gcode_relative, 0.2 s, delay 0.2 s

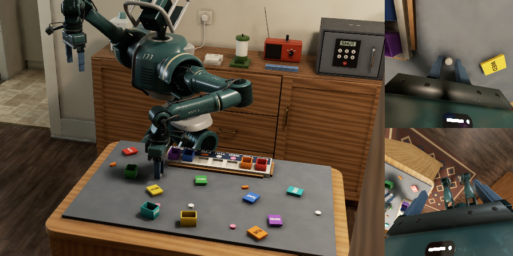R 415 31 296, 0 0 -100, 0 -100 0, 110. L 319 496 27, 1 -1 -100, 71 70 0, 30. Base. Camera 1060 1808 905, -50 -75 -43, -84 54 3

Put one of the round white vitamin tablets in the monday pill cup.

T2 G91 G1 X0.0 Y0.0 Z0.0 A0.0 B0.0 C0.0 S16.0
